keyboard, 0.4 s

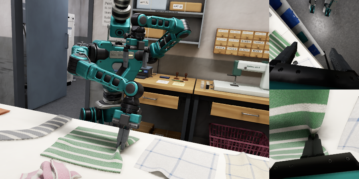R -16 396 769, -14 95 -28, 96 7 -26, 5. L 15 143 1113, 0 100 0, 88 0 47, 94. Camera 415, 2 23 97, 100 -9 0

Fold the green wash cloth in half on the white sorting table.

R> a4 r7 k1 l3
